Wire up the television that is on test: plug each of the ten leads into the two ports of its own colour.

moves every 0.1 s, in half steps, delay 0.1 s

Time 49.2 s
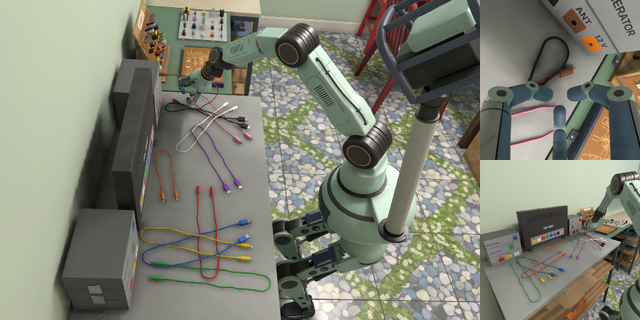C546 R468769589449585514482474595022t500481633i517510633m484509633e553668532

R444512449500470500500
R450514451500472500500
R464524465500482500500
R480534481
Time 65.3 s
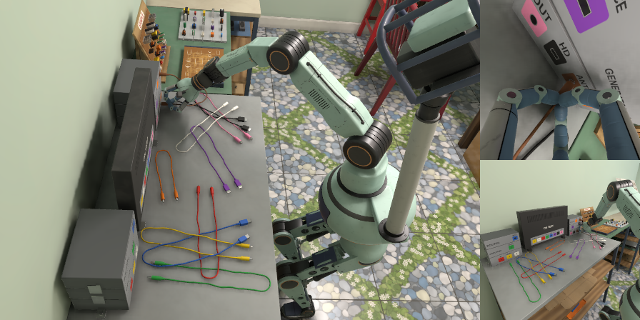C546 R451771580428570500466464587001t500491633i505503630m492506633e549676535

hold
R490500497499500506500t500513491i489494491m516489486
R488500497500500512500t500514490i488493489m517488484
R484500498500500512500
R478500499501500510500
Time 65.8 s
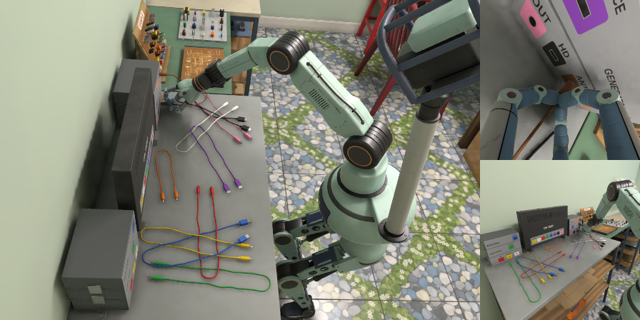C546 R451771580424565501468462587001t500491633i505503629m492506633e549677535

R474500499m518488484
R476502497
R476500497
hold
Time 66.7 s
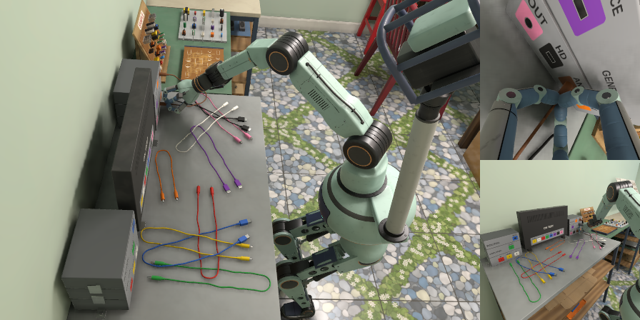C546 R450771580423563501469461587001t500491633i505503630m492506633e549677535

R506500499t500503497i501500499m504496495
R506500499t500495499i506503502m497500498
R508498499t500490500i510505502m492502499
R508498499t500489501i510505503m491502500
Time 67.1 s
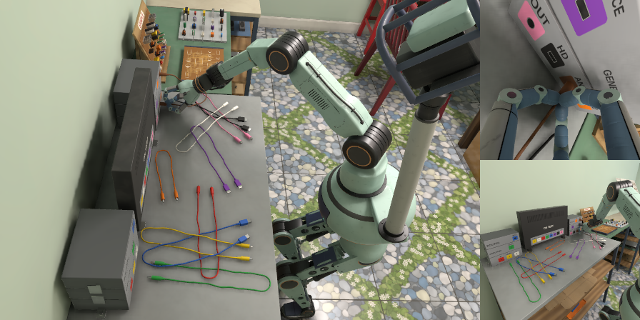C546 R451771580422563501469461587008t500488632i510506631m490507632e549676535

R506498501t500493501
R506496501
R510490499m499501500
R516484500
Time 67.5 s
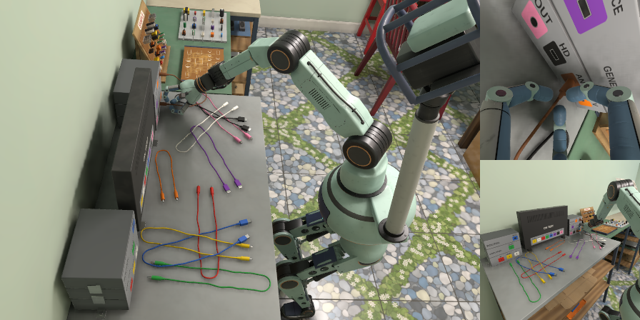C546 R452770580422563501469461587022t500481633i516509633m483509633e550674535

R534482498498498498500
R554482491499496494500
R568476476499490492500
R572470461499484490500
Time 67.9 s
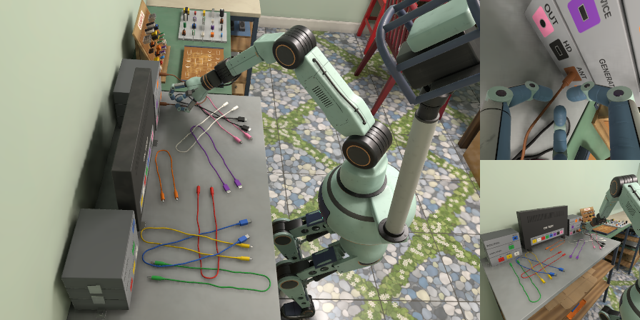C546 R462766579424565499466462586022t500481633i516509633m483510633e556666533

R560468443501476490500
R544466427503468492500
R526470421503466494500
R514476421503464494500
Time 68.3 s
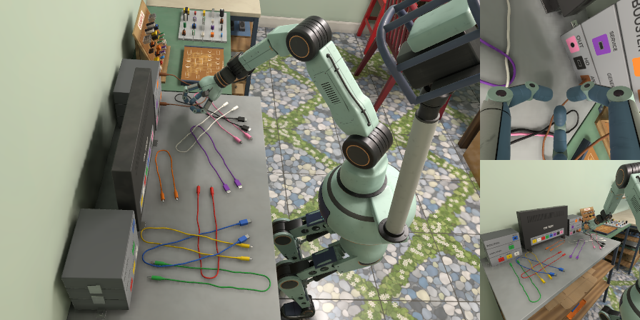C546 R474758563430570484446463575022t500481633i516509633m483510633e562657526

R504480424502462496500
R497484425502464496500
R495486427502464496500
R493488427502464496500
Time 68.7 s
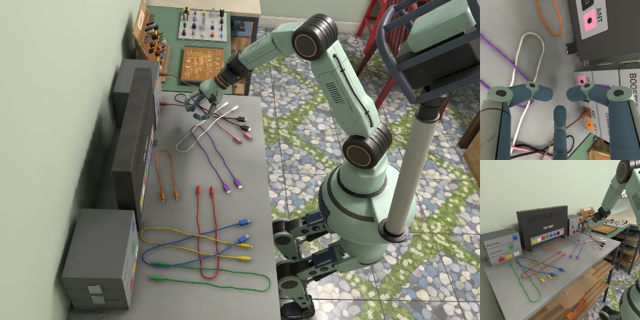C546 R475755548437572470429463559022t500481633i516509633m483510633e563654521

R491492430502464496500
R488494432504464499500
R488496432504464499500
R488498432504464497500
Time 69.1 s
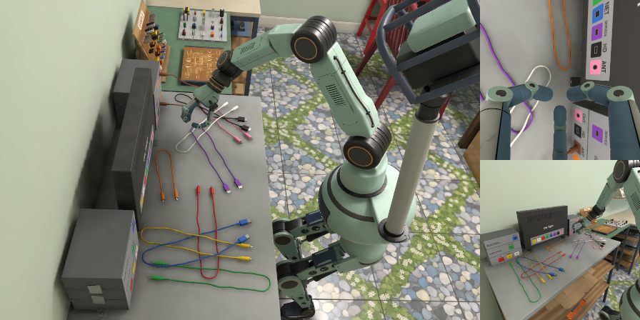C546 R474753532449574457415463537022t500481633i516509633m483510633e561654518

R488500434504464497500
R486502436502466498500
R486506436502466498500
R486508436504466497500
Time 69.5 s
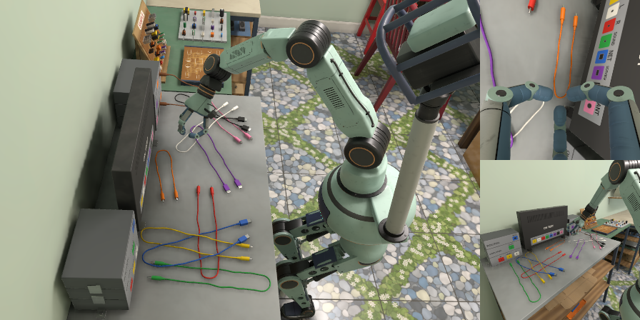C546 R472754517463577448407464511022t500481633i516509633m483510633e556657514

R488510436506466497500
R488512436506464497500
R486514438504464497500
R485520440504466497500
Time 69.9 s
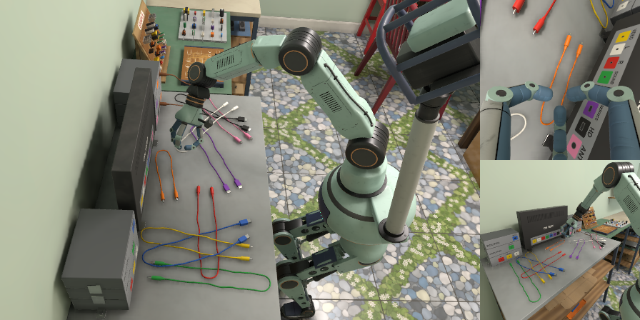C546 R470756503480580444407466484022t500481633i516509633m483510633e550662510

R487526442506466497500
R489530442506466497500
R490538450507468495500
R493544461507472495500
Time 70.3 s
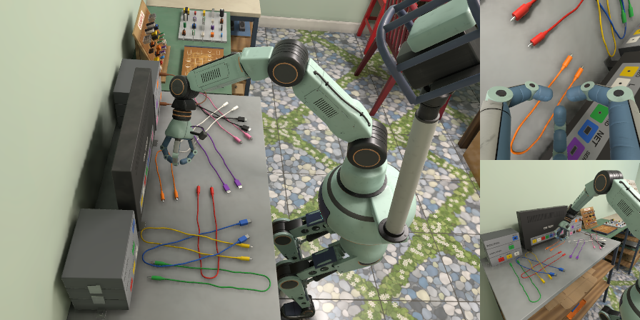C546 R467763489499584445415471456022t500481633i516509633m483510633e542670506

R497530477504482497500
hold
hold
hold
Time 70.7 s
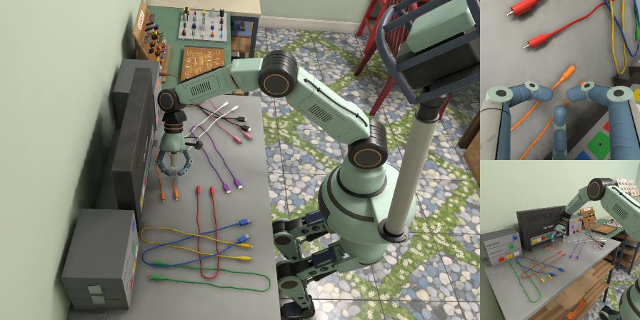C546 R467767486505585447418474449022t500481633i516509633m483510633e539674504

R500512482500502500500
R503522464500504500500
R505526458500504500500
R505526462500504500500
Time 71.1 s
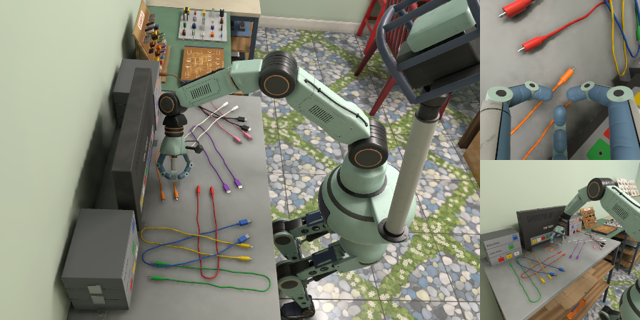C546 R468770481504585447417473451022t500481633i516509633m483510633e539674502

R503526474
R502526486
R501520496
R500514500
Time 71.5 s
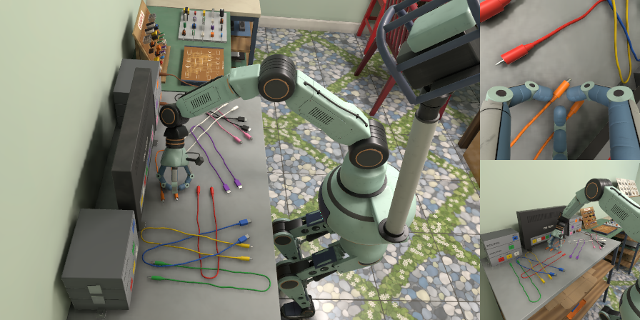C546 R468776476504585447417474452022t500481633i516509633m483510633e537675500

hold
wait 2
R498504502
Rt500505501i495498500m504497501
R499502504
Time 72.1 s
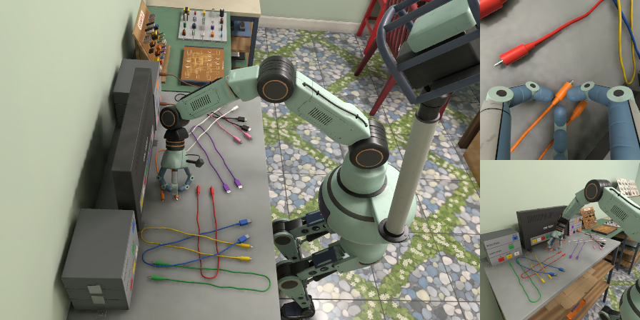C546 R468777476504585447416474452021t500482632i516509633m484510632e537676500

R500502502t500505500i495498500m504497500
Rt500505500i495497500m504497500
Rt500504500i500499500m505497500
Rt500504500i501500500
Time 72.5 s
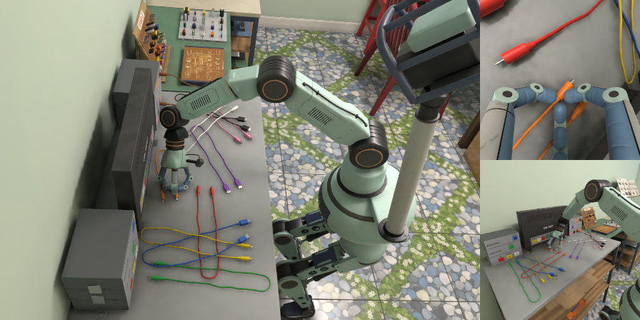C546 R468777476504585447416474452010t500488633i512507633m489507633e537676500

Rt500499500m505497500
Rt500502498i497498499m502498498
Rt500504497i493496497m504497496
hold
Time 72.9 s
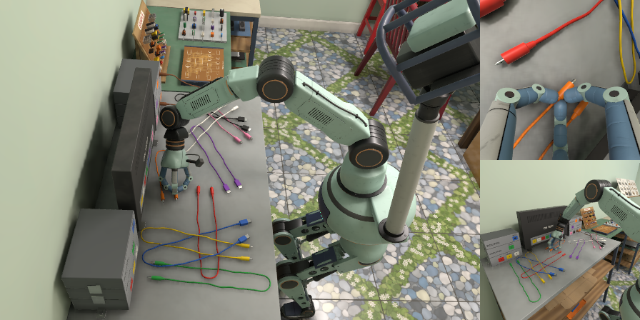C546 R468777477504585447417474452007t500489633i511506632m492505633e537676500

hold
hold
hold
R500494500i501501501m503497497
